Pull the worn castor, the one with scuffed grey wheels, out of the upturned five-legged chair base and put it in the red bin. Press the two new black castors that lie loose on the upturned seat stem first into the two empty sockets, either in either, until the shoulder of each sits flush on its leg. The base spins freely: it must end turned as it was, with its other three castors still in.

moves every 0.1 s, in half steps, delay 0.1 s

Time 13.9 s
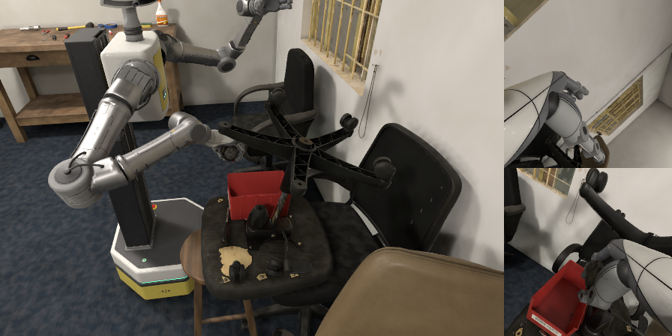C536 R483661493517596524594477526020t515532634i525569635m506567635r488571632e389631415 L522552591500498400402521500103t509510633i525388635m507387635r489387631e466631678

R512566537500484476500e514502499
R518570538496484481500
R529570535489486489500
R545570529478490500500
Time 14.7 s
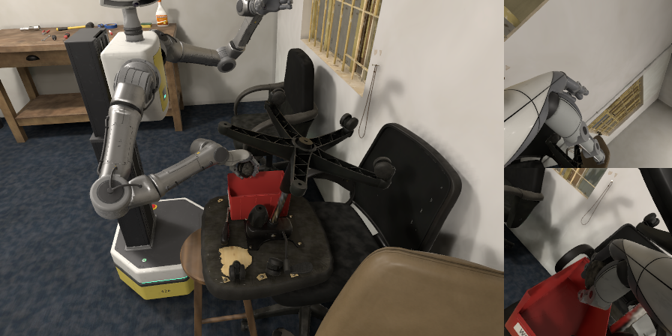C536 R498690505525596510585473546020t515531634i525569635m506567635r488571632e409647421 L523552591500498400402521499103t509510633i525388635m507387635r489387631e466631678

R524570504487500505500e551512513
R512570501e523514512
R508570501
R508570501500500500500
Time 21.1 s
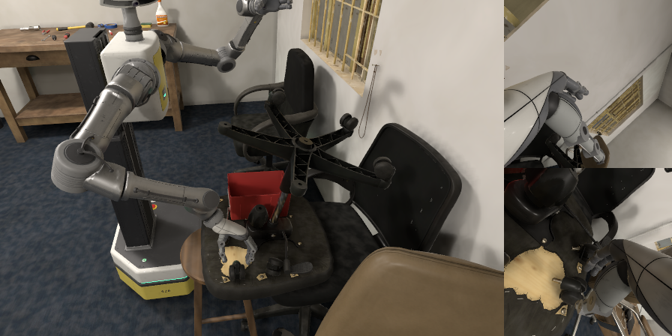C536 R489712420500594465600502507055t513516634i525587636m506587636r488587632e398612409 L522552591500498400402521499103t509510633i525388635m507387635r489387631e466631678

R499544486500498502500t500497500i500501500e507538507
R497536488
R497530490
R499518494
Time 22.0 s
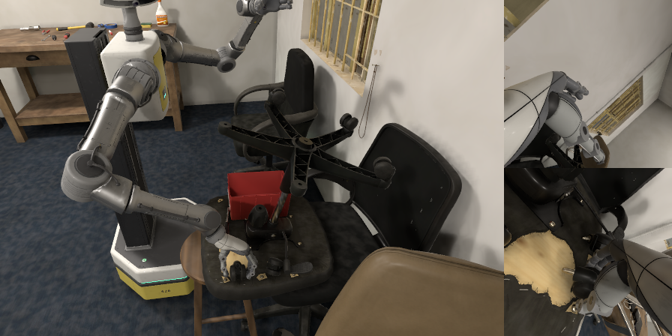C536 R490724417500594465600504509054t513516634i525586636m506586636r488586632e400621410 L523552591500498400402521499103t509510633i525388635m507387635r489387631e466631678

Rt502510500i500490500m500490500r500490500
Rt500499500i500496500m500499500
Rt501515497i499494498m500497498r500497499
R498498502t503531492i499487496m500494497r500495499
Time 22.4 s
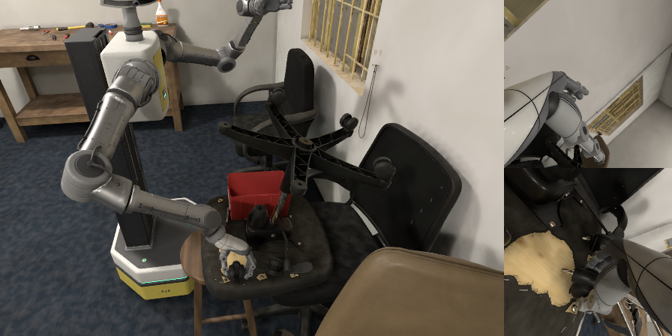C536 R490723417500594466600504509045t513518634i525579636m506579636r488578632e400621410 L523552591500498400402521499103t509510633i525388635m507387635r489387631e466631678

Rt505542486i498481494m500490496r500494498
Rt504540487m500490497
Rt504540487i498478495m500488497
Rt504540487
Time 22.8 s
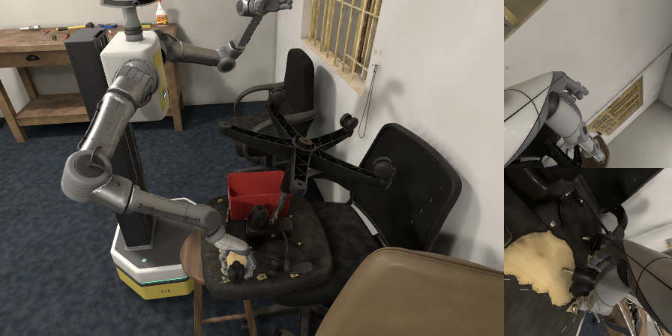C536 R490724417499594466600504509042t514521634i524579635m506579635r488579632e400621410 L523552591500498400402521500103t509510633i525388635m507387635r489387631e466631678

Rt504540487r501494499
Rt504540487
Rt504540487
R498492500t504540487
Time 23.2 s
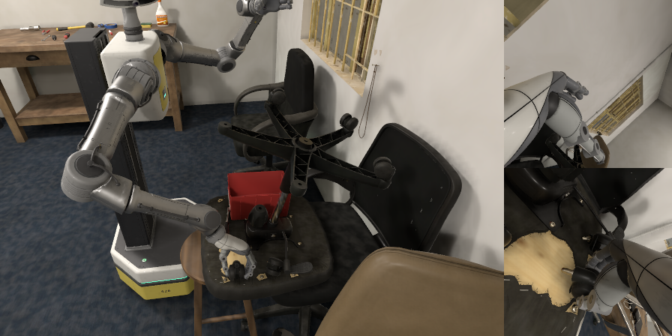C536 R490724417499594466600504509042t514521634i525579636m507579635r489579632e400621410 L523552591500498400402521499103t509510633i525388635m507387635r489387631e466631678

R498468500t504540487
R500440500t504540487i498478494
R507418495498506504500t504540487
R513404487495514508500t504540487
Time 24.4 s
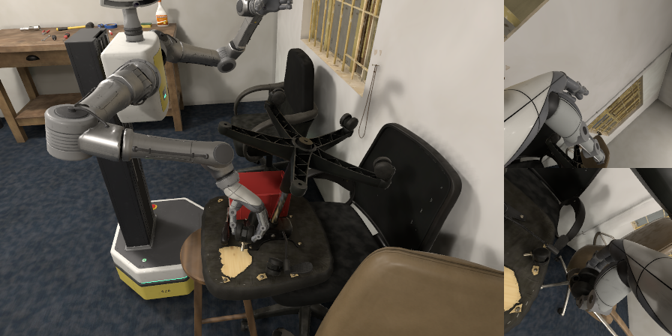C536 R498667411486593466598507479042t514521634i525579636m507579635r489579631e403589408 L522552591500498400402521499103t509510633i525388635m507387635r489387631e466631678

R510372499507520493500t504540486e494504499
R512372499507520493500t504540486e508488501
R512374497509520493500t504540487e518482502
R512370497509520493500t504540487
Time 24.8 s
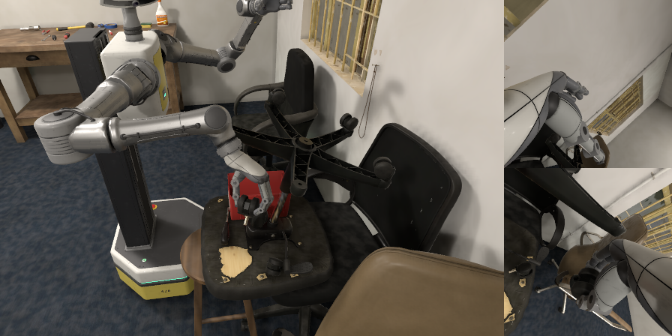C536 R501642410488596474594503466042t514521634i525579636m507579635r489579632e399591408 L523552591500498400402521500103t509510633i525388635m507387635r489387631e466631678

R510370497509520495500t504540487
R512374497509522495500t504540486
R522388498511522493500t504540486
R536404498513520493500t504540486
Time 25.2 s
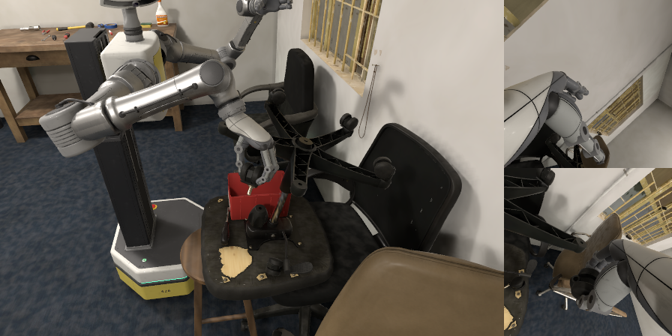C536 R504616410489598482588501452042t514521634i525579636m507579635r489579632e404586409 L522552591500498400402521499103t509510633i525388635m507387635r489387631e466631678

R554428499519520494500t504540487
R570452499523520492500t504540487
R588480501527520491500t504540487
R602500500531520491500t504540486
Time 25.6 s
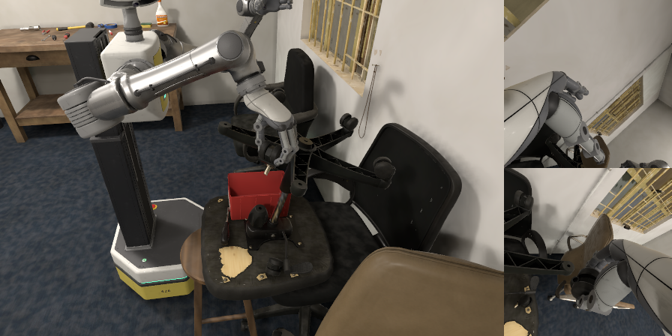C536 R517603410492600499580506441042t514521634i525579636m507579635r489579632e416576411 L523552591500498400402521499103t509510633i525388635m507387635r489387631e466631678

R612514501535518493500t504540486
R608518501533518491500t504540486
R568510499521514492500t504540486
R524502498t503540487
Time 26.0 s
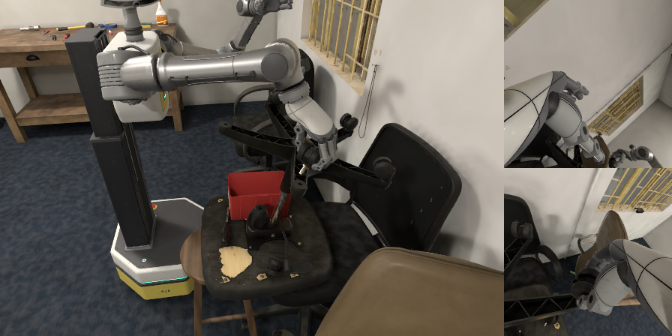C536 R540606411497597523573518434042t514521634i525579636m507579635r489579632e434562421 L523552591500498400402521499103t509510633i525388635m507387635r489387631e466631678

Rt503540487
Rt503540486i499478494
R496498502t503540486
Rt503540486
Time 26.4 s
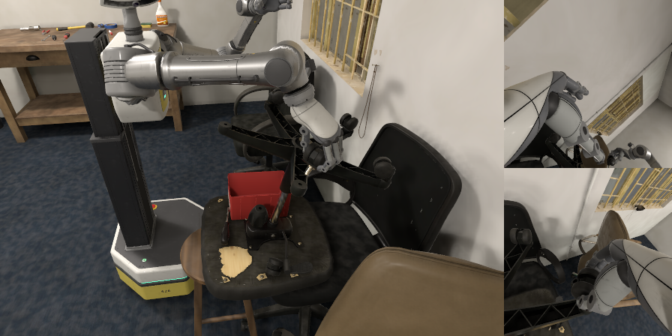C536 R541606411499597525572518433042t514521634i525579636m507579635r489579632e436561422 L522552591500498400402521499103t509510633i525388635m507387635r489387631e466631678

R498500504t503540486
Rt503540486
R494496503t503540486
Rt504540486
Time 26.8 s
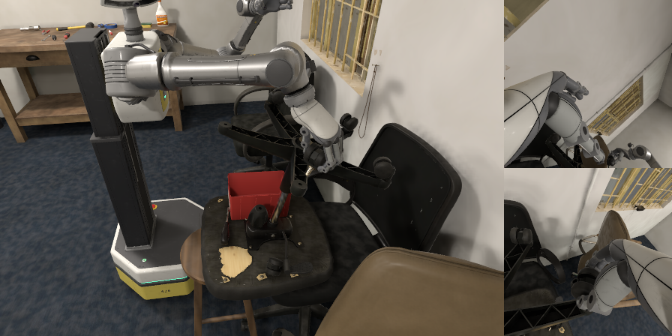C536 R542607411499597524572518433042t514521634i526579636m507579635r489580632e436561422 L523552591500498400402521499103t509510633i525388635m507387635r489387631e466631678

Rt504540486
Rt504540486
Rt504540486
Rt504540486
Rt504540486
R492500499t504540486
R484510494t504540486
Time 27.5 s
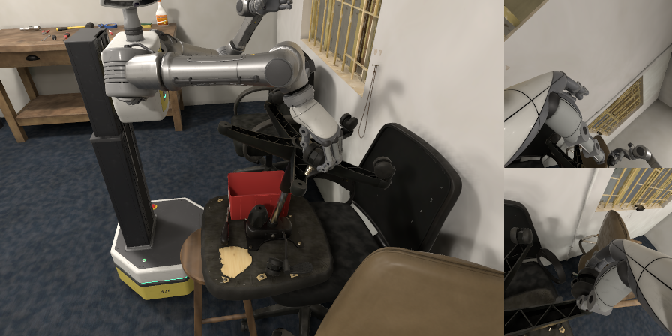C536 R541607411499597524572518433042t514521634i526579636m507579635r489580632e436561422 L523552591500498400402521500103t509510633i525388635m507387635r489387631e466631678

R481516492t504540486
R484516496t504540486
R490512501t504540486
R494508503t504540486
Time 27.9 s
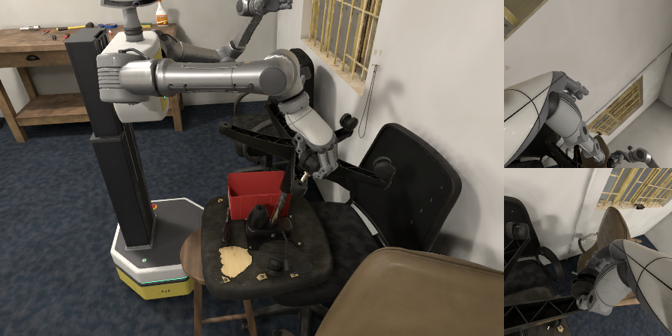C536 R539611410499597524572518433042t514521634i526579636m507579635r489580632e433563420 L522552591500498400402521500103t509510633i525388635m507387635r489387631e466631678

R494506503t504540486
R494504501t504540486
R494502499t504540486
R492498497t504540486
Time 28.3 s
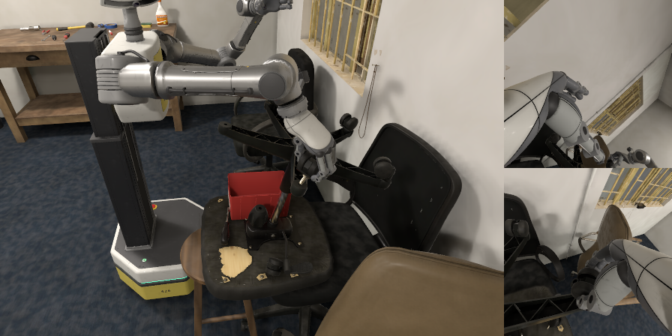C536 R538613410499597524572518433042t514521634i526579636m507579635r489580632e433563419 L523552591500498400402521499103t509510633i525388635m507387635r489387631e466631678

R490496495t504540486
R487494493t504540486
R485494488t504540486
R483494488t504540486
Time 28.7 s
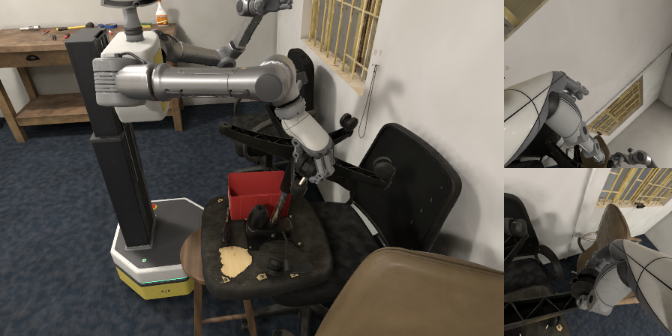C536 R537612408499597524572518433042t514521634i526579636m507579635r489580632e431564419 L523552591500498400402521499103t509510633i525388635m507387635r489387631e466631678

R483498488t504540486
R485500488t504540486
R485500488t504540486
R485500490t504540486
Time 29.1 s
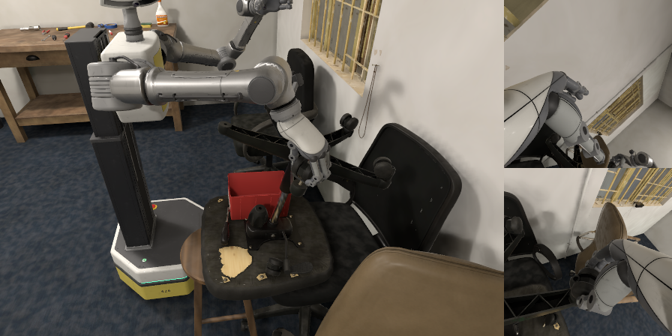C536 R534613405499597524572518433042t514521634i526579636m507579635r489580632e429566417 L523552591500498400402521500103t509510633i525388635m507387635r489387631e466631678

R485502492t504540486
R488504497t504540486
R492506499t504540486
Rt504540486
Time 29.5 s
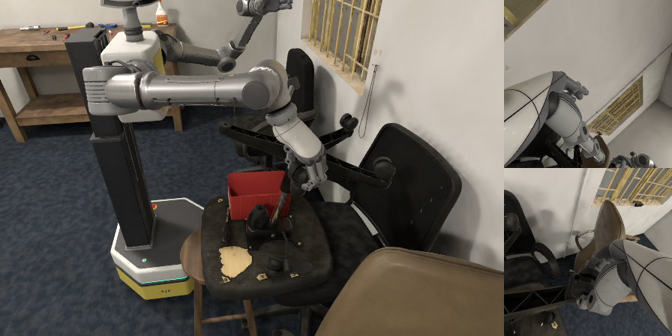C536 R532614403499597524572518433042t514521634i526579636m507579635r489580632e427568416 L523552591500498400402521500103t509510633i525388635m507387635r489387631e466631678

R498498504t504540486
Rt504540486
Rt504540486
Rt504540486
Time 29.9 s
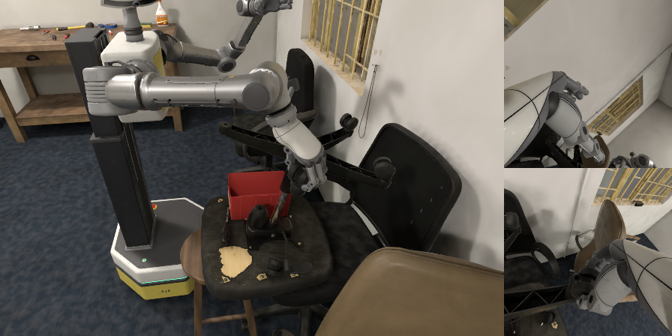C536 R532615404499597524572518433042t514521634i526579636m507579635r489580632e427568416 L523552591500498400402521499103t509510633i525388635m507387635r489387631e466631678

Rt505540486
R496494502t505540486
R494492501t505540486
Rt505540486
R496496502t505540486
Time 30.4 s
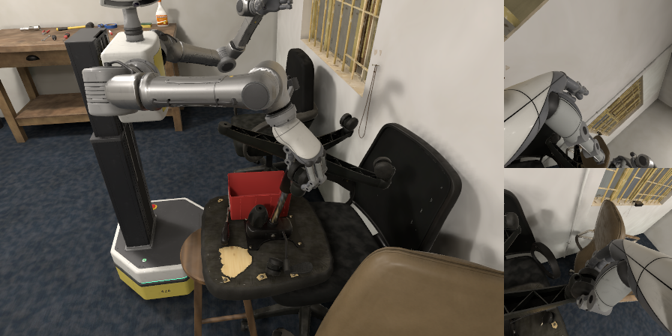C536 R532614403499597524572518433042t514521634i526579636m507579635r489580632e427568416 L523552591500498400402521499103t509510633i525388635m507387635r489387631e466631678

Rt505540486
Rt505540486m499489497
Rt505540486
Rt505540486
R496498502t505540486
R494504501t505540486
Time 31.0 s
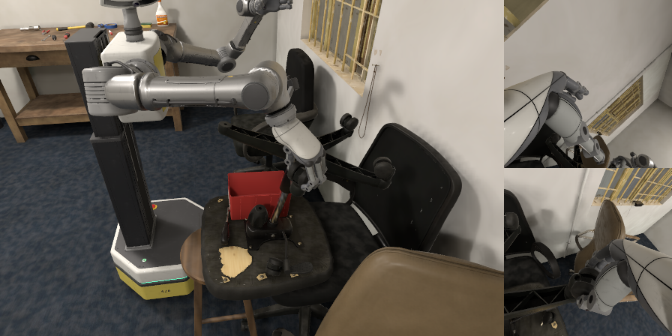C536 R532614403499597524572518433042t514521634i526579636m507580635r489580632e427568416 L523552591500498400402521499103t509510633i525388635m507387635r489387631e466631678

R494510501t505540486
R492512501t505540486i497478493
R492510503t505540486
R492510503t505540486
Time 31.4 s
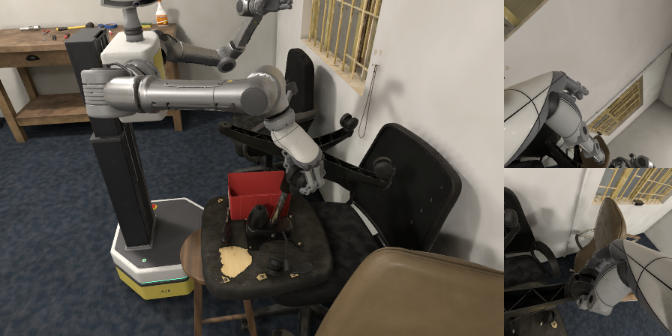C536 R531617403499597524572518433042t514521634i525579635m506579635r489580632e426569415 L523552591500498400402521499103t509510633i525388635m507387635r489387631e466631678

R492512501t505540486i498478494
R492516501t505539486
R492518501t505539487
R492520499t504539487m500487496
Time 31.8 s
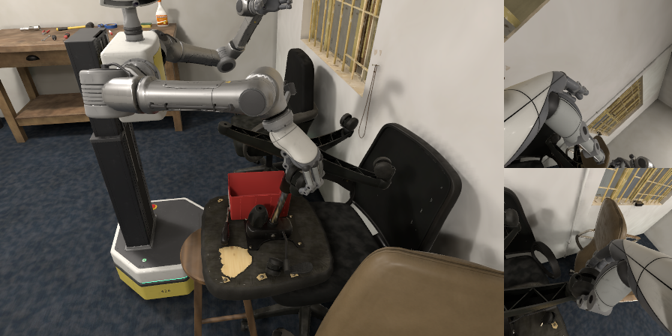C536 R531617404500597524572517433041t514522634i525579635m506580635r489580632e425569415 L522552592500498400402521499103t509510633i525388635m507387635r489387631e466631678

Rt504539487
Rt504539487
Rt504539487
Rt504539487
R492516499t504539487
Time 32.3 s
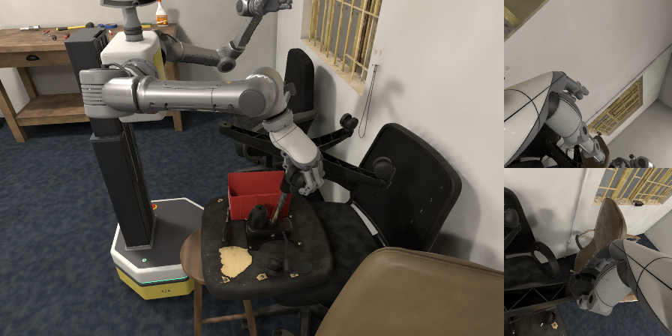C536 R531617404500597524572517433041t514522634i525579635m507580635r489580632e425569415 L522552591500498400402521499103t509510633i525388635m507387635r489387631e466631678

R496502500t504539487
R500490500t504539487
R500490500t504539487
R498490502t504540486
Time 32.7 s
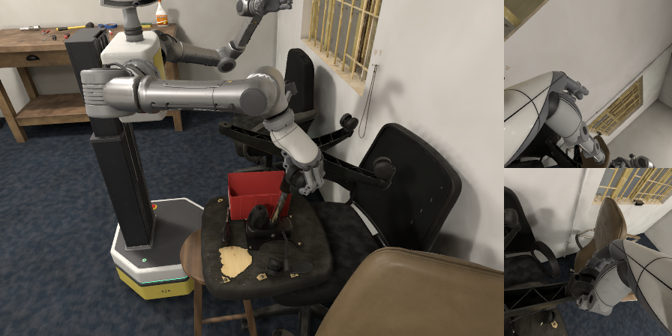C536 R531617403499597524572518433042t514521634i525579635m507579635r489579632e426569415 L523552591500498400402521499103t509510633i525388635m507387635r489387631e466631678

Rt504540486
Rt504540486
Rt504540486
Rt504540486
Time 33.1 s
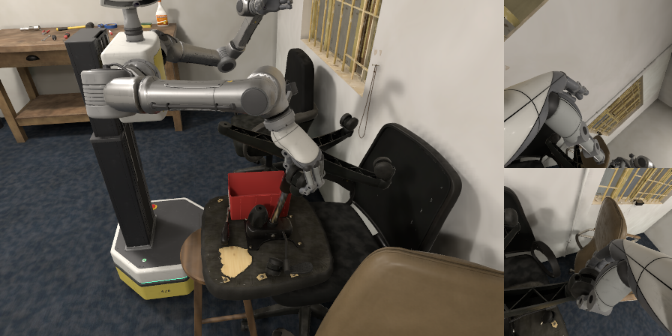C536 R531617403499597524572518433042t514521634i525579635m507579635r489579632e426569415 L523552591500498400402521500103t509510633i525388635m507387635r489387631e466631678

Rt504540486
Rt502527493i499486497m500492498r500496499
R496494502t500506499i500497499m500498499r500499500
R496496502t500499500i500501500m500501500r500501500
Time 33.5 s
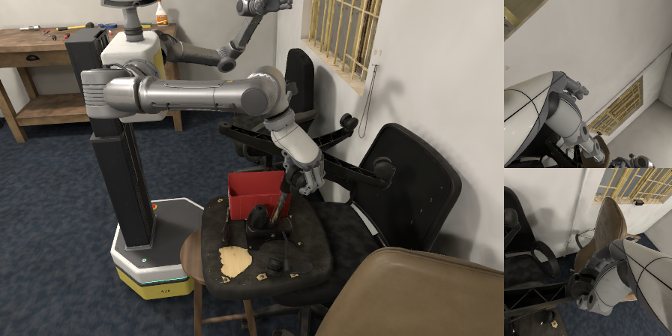C536 R531617403499597524572518433042t514521634i525579635m507580635r489580632e426569415 L523552591500498400402521500103t509510633i525388635m507387635r489387631e466631678

hold
Ri500501500m500501500r500501500
R498498502t500500499i500501500m500501500r500501500
Rt500498500i500504500m500504500r500504500
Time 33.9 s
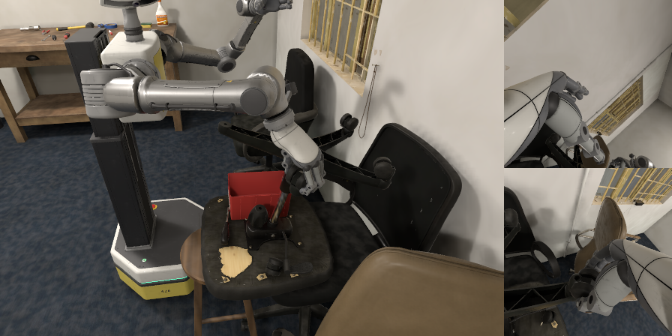C536 R531617403499597524572518433046t513518634i525581635m507581635r489581632e426569415 L523552591500498400402521499103t509510633i525388635m507387635r489387631e466631678

Rt499493500i500507500m500507500r500507500
Rt499495500i500505500m500505500r500505500
R498494502t500499500i500501500m500501500r500501500
R505476507t500499500i500502500m500502500r500502500
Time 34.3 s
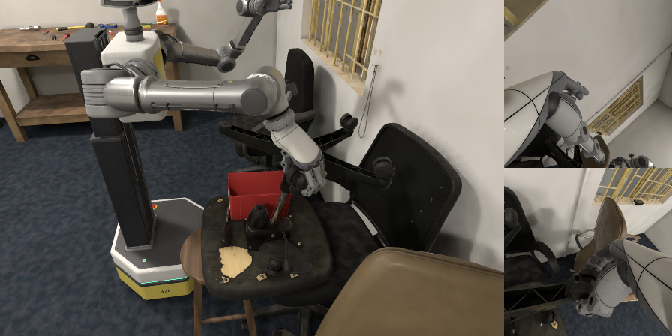C536 R531617403499597524572518433057t512513634i525587635m507587635r489587632e426569415 L523552591500498400402521499103t509510633i525388635m507387635r489387631e466631678

R515454514
R513446507496502500500t500499500
R499454494494506497500
R467472467488512495500
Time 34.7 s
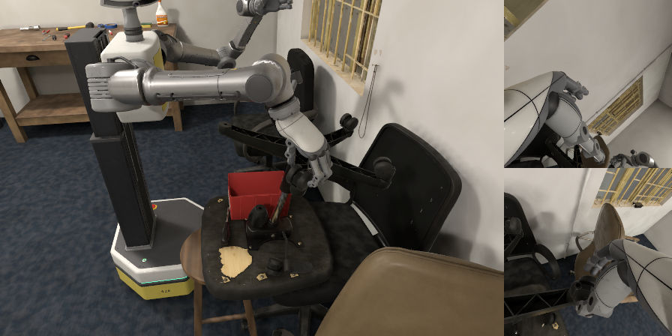C536 R534610404499597524572517432060t512513634i525588635m507589635r488589632e429566417 L523552591500498400402521499103t509510633i525388635m507387635r489387631e466631678

R436494439485520492500
R426518432487524491500
R431540443491526489500
R445568466497526488500
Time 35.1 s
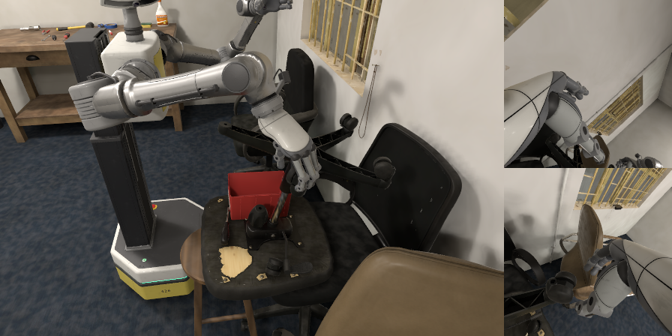C536 R524608394507599515563507423060t512513634i525588635m507589635r489589632e419576412 L522552591500498400402521500103t509510633i525388635m507387635r489387631e466631678

R459590486505526486500
R468606497511528487500
R470614499516528485500
R472618501518526486500
